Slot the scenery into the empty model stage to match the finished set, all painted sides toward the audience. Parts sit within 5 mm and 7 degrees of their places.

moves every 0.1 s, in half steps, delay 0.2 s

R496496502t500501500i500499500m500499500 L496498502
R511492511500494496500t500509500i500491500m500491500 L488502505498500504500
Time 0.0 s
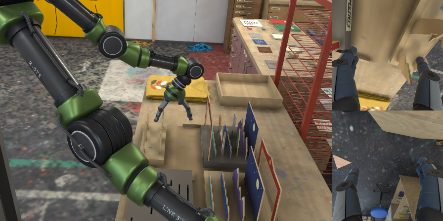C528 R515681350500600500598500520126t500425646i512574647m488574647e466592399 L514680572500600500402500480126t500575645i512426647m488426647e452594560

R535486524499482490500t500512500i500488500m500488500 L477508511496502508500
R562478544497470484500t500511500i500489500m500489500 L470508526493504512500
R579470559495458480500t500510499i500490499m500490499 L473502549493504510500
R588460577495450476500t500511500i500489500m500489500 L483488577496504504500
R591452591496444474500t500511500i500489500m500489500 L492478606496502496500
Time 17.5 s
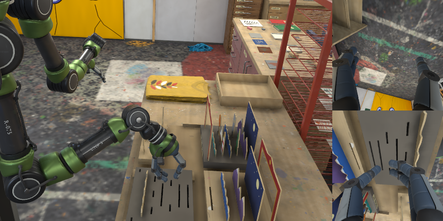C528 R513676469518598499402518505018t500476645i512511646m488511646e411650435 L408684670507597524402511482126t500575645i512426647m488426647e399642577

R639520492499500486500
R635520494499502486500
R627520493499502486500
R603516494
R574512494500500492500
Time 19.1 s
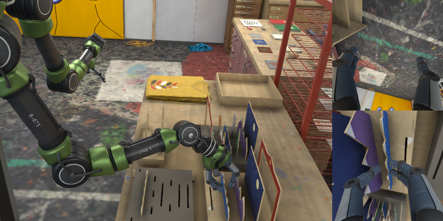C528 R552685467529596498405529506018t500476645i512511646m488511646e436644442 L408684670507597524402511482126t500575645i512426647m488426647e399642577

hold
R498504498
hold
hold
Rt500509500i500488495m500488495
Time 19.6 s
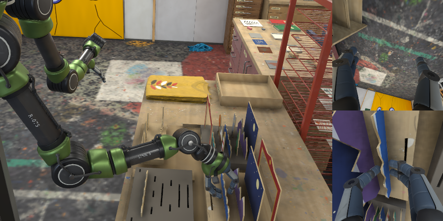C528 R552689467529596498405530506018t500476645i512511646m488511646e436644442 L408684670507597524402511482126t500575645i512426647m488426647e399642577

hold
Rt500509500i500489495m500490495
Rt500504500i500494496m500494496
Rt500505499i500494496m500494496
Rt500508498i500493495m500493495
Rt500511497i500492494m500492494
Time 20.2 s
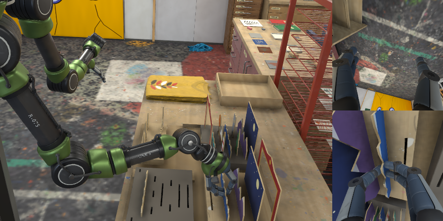C528 R552689467529596498405529506000t500483646i512500641m488500641e436644442 L408684670507597524402511482126t500575645i512426647m488426647e399642577

Rt500513496i500491494m500491494
Rt500515495i500490493m500490493
Rt500516493
hold
hold
R498484498
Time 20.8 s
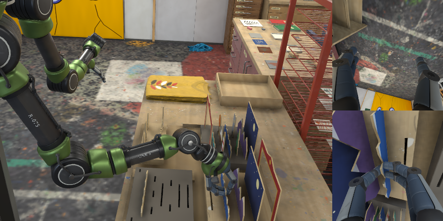C528 R552689467529596498405529506000t500484646i512499639m488499639e436644442 L408684670507597524402511482126t500575645i512426647m488426647e399642577

R498466498t500503499i500495497m500495497
R496434498t500505498i500493495m500493495
R492410498t500507497i500491494m500491494
R470396498t500511496i500490493m500490493
R442402501t500514495
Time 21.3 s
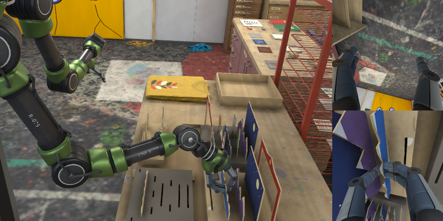C528 R551681467530596498405530506000t500482646i512497638m488497638e436644442 L408684670507597524402511482126t500575645i512426647m488426647e399642577

R410438503t500516493i500491494m500491494
R386478503
R374514505
R370532504
R372540505
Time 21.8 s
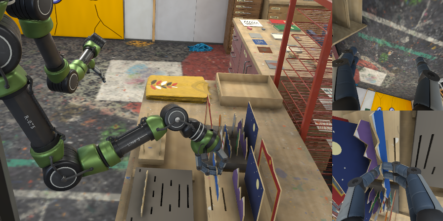C528 R534670468530595498405530506000t500482646i512497637m488497637e424648439 L408684670507597524402511482126t500575645i512426647m488426647e398642577

R374542505
R380542503
R388538503
R410530503
R434522500
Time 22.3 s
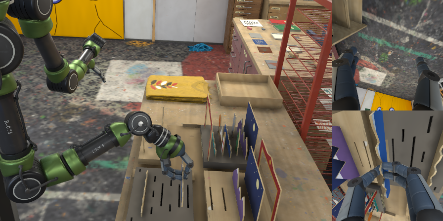C528 R510677469530595498405530506000t500482646i512497637m488497637e402650430 L408684670507597524402511482126t500575645i512426647m488426647e399642577

R462512500
hold
hold
hold
hold
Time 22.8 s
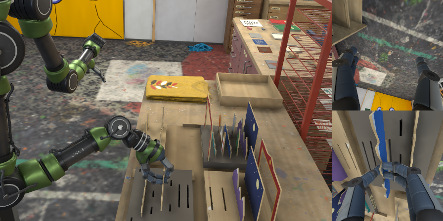C528 R500681470530595498405530506000t500482646i512497637m488497637e395649425 L408684670507597524402511482126t500575645i512426647m488426647e399642578

R498506498500498502500
R498512498
R498516500
R498518500500500502500
R498520498
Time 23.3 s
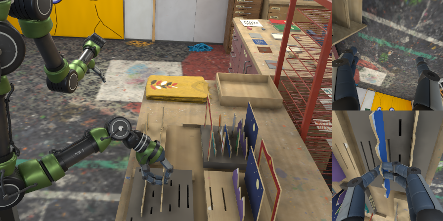C528 R500683470529596498404529505000t500482646i512497637m488497637e395649425 L408684670507597524402511482126t500575645i512426647m488426647e399642577

R498524498
R498526498
R498526498
R498518498
hold
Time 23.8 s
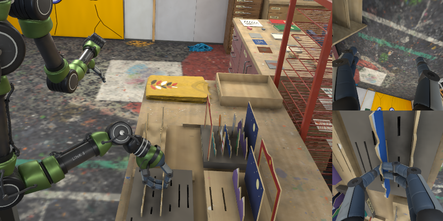C528 R499688470528596498404528505000t500482646i512497637m488497637e395649425 L408684670507597524402511482126t500575645i512426647m488426647e399642577

hold
Rt500507499m500499501
Rt500511498
Rm500499502
Rt500497499i500511506m500511506
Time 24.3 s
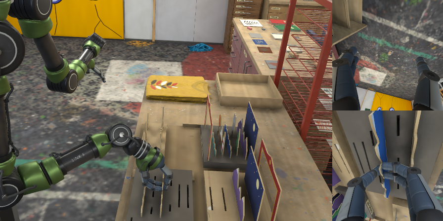C528 R499689470528596498404528505000t500481647i512496637m488496638e395649425 L408684670507597524402511482126t500575645i512426647m488426647e399642577

Rt500495498
Rm500511506
Rt500493499i500511505m500511505
Rt500497499i500506503m500507503
Rt500499500i500503503m500503501
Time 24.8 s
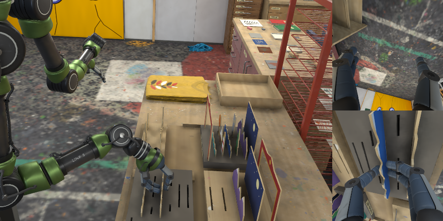C528 R499689470528596498404528505014t500476645i512507643m488509645e395649425 L408684670507597524402511482126t500575645i512426647m488426647e399642577

Ri500501502
Rm500499500
hold
Rt500501500
hold
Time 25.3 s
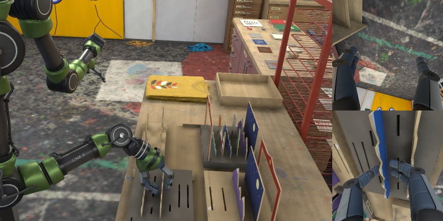C528 R499689470528596498404528505019t500475645i512511646m488512646e395649425 L408684670507597524402511482126t500575645i512426647m488426647e399642577

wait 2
R498484498
R498464500
R499434510
R499410522
R499398546
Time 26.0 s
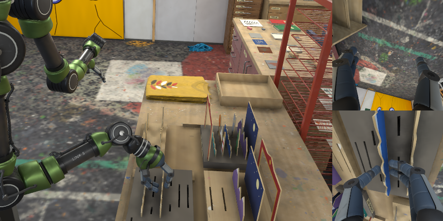C528 R499684471528596498404528505018t500476645i512511646m488511647e396650426 L408684670507597524402511482126t500575645i512426647m488426647e399642577

R500400570
R500416596500500502500
R501436614502500504500
R501460626502500508500
R502478632501500512500
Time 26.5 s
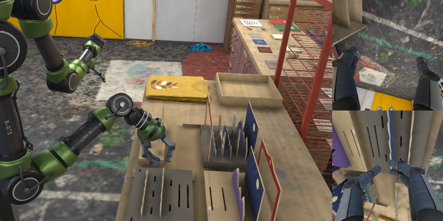C528 R500666486527596498404528505018t500476645i512511646m488511646e408650435 L408684670507597524402511482126t500575645i512426647m488426647e399642578

R502490634501500512500
R502494636501500510500
R500496636502500508500
R500498636502500508500
R500498634502500508500
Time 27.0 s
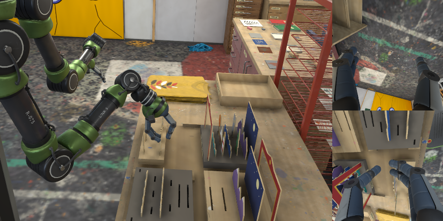C528 R501663515520598498402520505018t500476645i512511646m488511646e423646454 L408684670507597524402511482126t500575645i512426647m488426647e399642577

R502498634504500508500
R502496634504500508500
R502496634504500506500
R502496634502500506500
R502498634502500506500
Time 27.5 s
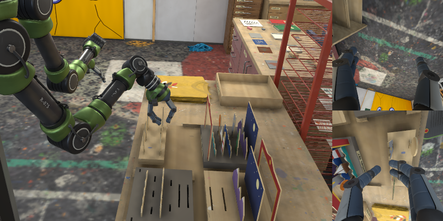C528 R501663543514599499401514506018t500476645i512511646m488511646e432636475 L408684670507597524402511482126t500575645i512426647m488426647e399642577

R500498630502500506500
R501498618502500506500
R499496594502500506500
R500496566
R498496536
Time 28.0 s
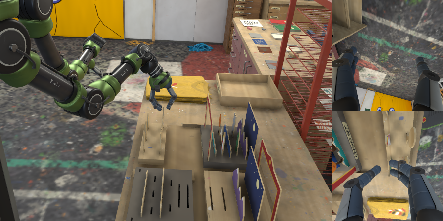C528 R502663571509600499401509506018t500476645i512511646m488511646e439617495 L408684670507597524402511482126t500575645i512426647m488426647e398642577

hold
R498498502
hold
hold
hold
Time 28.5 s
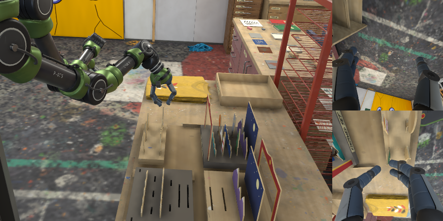C528 R502663575509600499401509506018t500476645i512511646m488511646e440612499 L408684670507597524402511482126t500575645i512426647m488426647e398642577

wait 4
R498510496
R498526496
R498548496
R498564498502500500500
R498574498
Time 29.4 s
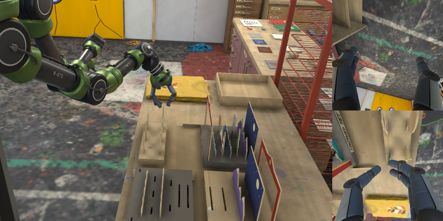C528 R502667575509600499401509506018t500476645i512511646m488511646e440612499 L408684670507597524402511482126t500575645i512426647m488426647e398642577

R498576498
R498564498
R498550496
R496530496
hold
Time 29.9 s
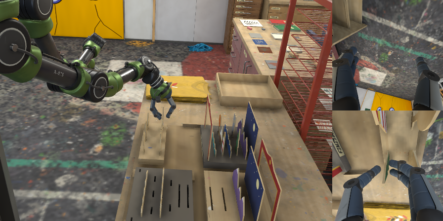C528 R503681575509600500401509506018t500476645i512511646m488511646e441610500 L408684670507597524402511482126t500575645i512426647m488426647e398642577

hold
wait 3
Rt500507501i500493498m500493498
hold
Rt500508501
Rt500509500
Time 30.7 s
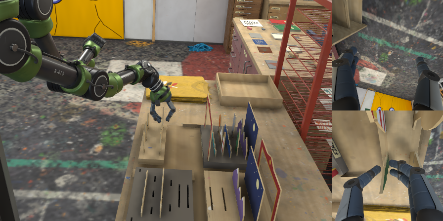C528 R502683575509600500401509506012t500479646i512509646m488509646e441610501 L408684670507597524402511482126t500575645i512426647m488426647e398642577

Rt500507499
hold
Rt500506498m500498499
Rt500508497i500498498
Rt500509497i500496498m500496498
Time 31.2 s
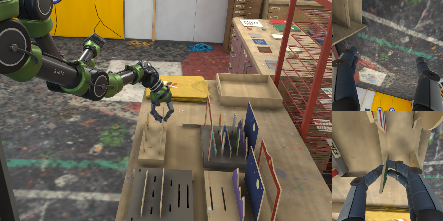C528 R502683575509600500401509506001t500487646i512505645m488505645e441610501 L408684670507597524402511482126t500575645i512426647m488426647e398642577

Rt500510496m500495497
Ri500493497m500494496
Ri500492497m500492496
hold
hold
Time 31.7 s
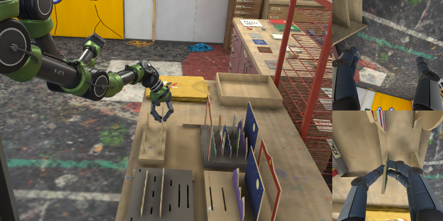C528 R502683575509600500401509506000t500489646i512506644m488506644e441610501 L408684670507597524402511482126t500575645i512426647m488426647e398642577

R498482496
R498462496
R498430498
R498404496
R499380490
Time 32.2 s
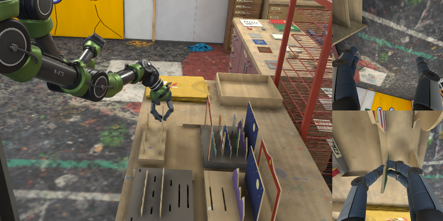C528 R503680575509600500401509506000t500489646i512505645m488506644e440611500 L408684670507597524402511482126t500575645i512426647m488426647e398642577

R499370482
R498370462
R500382438
R501408408
R505440384
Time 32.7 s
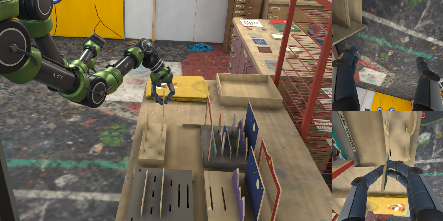C528 R503656572509600501401509506000t500489646i512506645m488506644e440616496 L408684670507597524402511482126t500575645i512426647m488426647e398642577

R506476368
R506502362
R506522362
R504532362
R504536364
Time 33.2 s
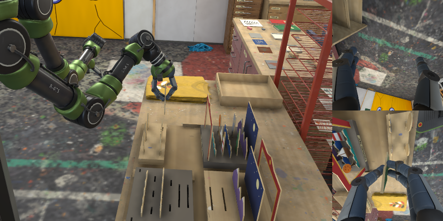C528 R504647545509600501401509506000t500489646i512506645m488506644e438630480 L408684670507597524402511482126t500575645i512426647m488426647e398642577

R504536364
R506536364
R506536364
R506536364
R504536364
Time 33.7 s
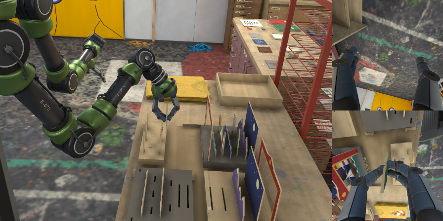C528 R505654520509600501401509506000t500489646i512506645m488506644e431642461 L408684670507597524402511482126t500575645i512426647m488426647e398642577

R504536364
R504536364
R506536364
R506536366
R506538366
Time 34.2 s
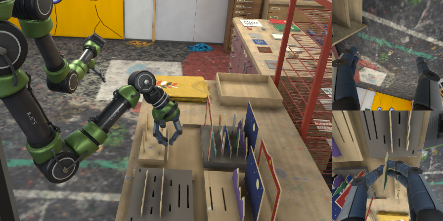C528 R506663489509600501401509506000t500489646i512506645m488506644e422648444 L408684670507597524402511482126t500575645i512426647m488426647e399642577

R504538368
R503540372
R503540382
R503538408
R502532436
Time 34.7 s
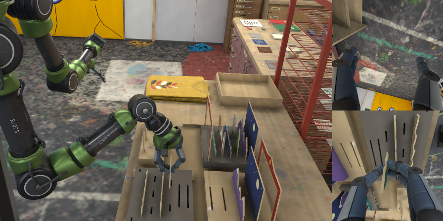C528 R507670465509600501401508506000t500489646i512506645m488506644e411650434 L408684670507597524402511482126t500575645i512426647m488426647e399642577

R500520466
R499510484
hold
hold
hold
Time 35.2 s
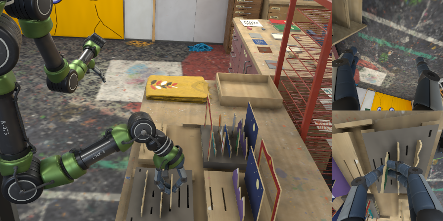C528 R508675454509600500401509506000t500489646i512506645m488506644e407650432 L408684670507597524402511482126t500575645i512426647m488426647e399642578

R498502498496500500500
R496506500496498502500
R496512500496498502500
R498514500
R498520498
R498524498
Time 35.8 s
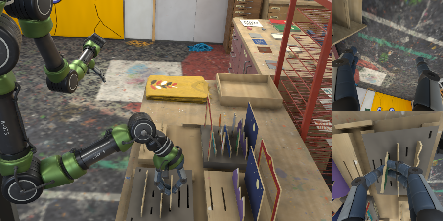C528 R508677454508600498400508505000t500489646i512506645m488506644e407650432 L408684670507597524402511482126t500575645i512426647m488426647e399642577

R498528498
R498526498
R498518498
hold
hold
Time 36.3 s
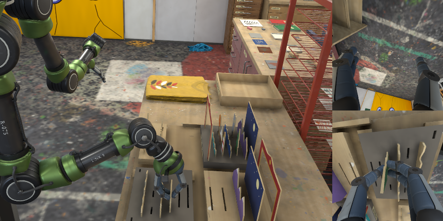C528 R508682454508600498400508505000t500489646i512506645m488506644e406650432 L408684670507597524402511482126t500575645i512426647m488426647e399642577

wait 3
R498502498
hold
hold
Rt500491500i500506502m500506502
Rt500494498i500508502m500508502
Rt500494498i500508502m500508502
Rt500494499i500506501m500506501
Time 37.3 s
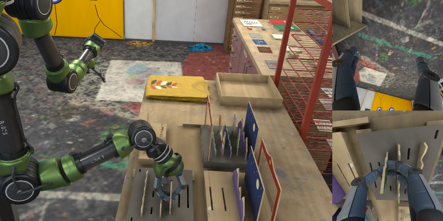C528 R507683454508600498400508505007t500484645i512509646m488509645e406650432 L408684670507597524402511482126t500575645i512426647m488426647e399642577

Rt500497501i500501500m500501501
Ri500499500m500499500
Ri500498500m500498500
Rt500501501
hold
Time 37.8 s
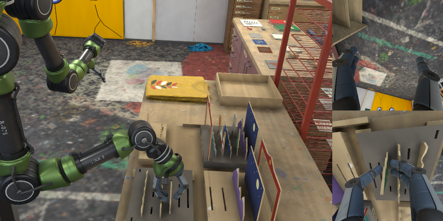C528 R507683454508600498400508505015t500480645i512513646m488513646e405650432 L408684670507597524402511482126t500575645i512426647m488426647e399642577

hold
hold
hold
R498484498
R498464498
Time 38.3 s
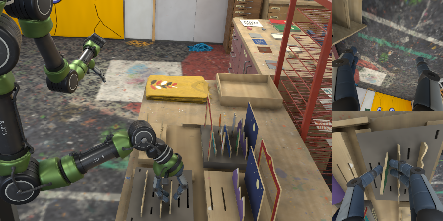C528 R507683454508600498400508505013t500481646i512512647m488512646e405650432 L408684670507597524402511482126t500575645i512426647m488426647e399642577

R500430500
R498404506
R497384524
R493382544
R490396574
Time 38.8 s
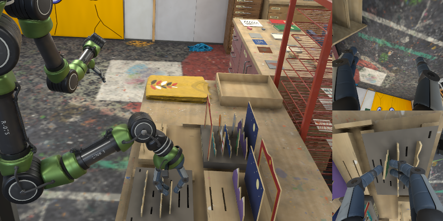C528 R508671455508600498400508505013t500481646i512512647m488512646e410650433 L408684670507597524402511482126t500575645i512426647m488426647e399642577

R486422597
R485454619
R484484629502502500500
R484506633
R482520633
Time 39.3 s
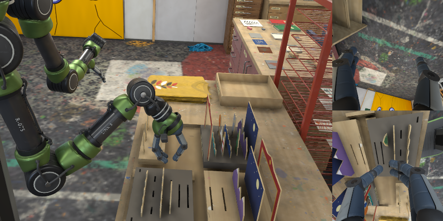C528 R506654473508600498400508505013t500481646i512512647m488512646e422648442 L408684670507597524402511482126t500575645i512426647m488426647e399642577

R482526633
R482528633
R482530633
R484530633502500498500
R485528627
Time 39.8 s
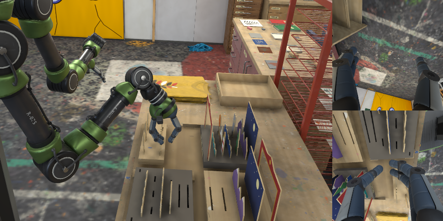C528 R503659502508600498401508506013t500481646i512512647m488512646e426645453 L408684670507597524402511482126t500575645i512426647m488426647e399642577

R485524619504500498500
R486520595
R490514568
R494508536
hold
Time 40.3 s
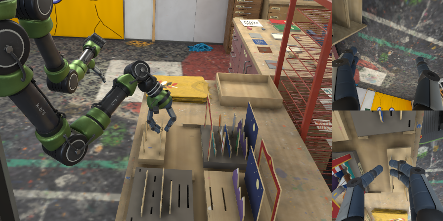C528 R500664527509600499401509506013t500481646i512512647m488512646e429641464 L408684670507597524402511482126t500575645i512426647m488426647e399642577

R498500502
hold
hold
R498510498
R498524498
